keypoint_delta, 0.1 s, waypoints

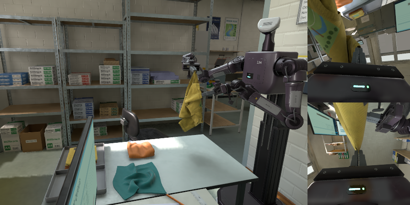R 262 99 1247, 8 20 -98, 100 0 8, 2. L 304 231 1146, -96 27 -2, -7 -32 -94, 0. Base. Camera 662, 0 24 97, 100 -2 0

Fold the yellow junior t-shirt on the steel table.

R502500500500500500491500498 L505489493500503497502510505 B500500500
